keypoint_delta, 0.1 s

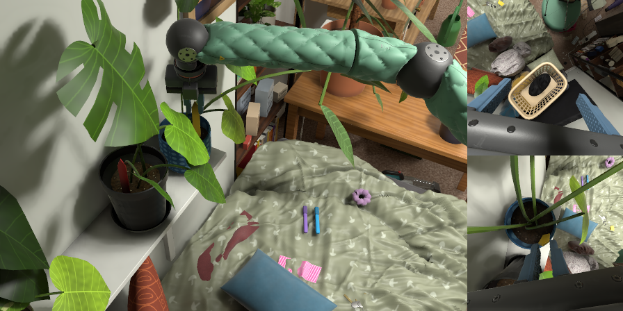R -88 749 895, 1 99 17, 100 0 -3, 17. L 319 642 155, 0 100 0, 28 0 -96, 110. Camera 2160, 0 71 70, 100 -1 0

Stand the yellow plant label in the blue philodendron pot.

R498501503503499500494499500 L500500500
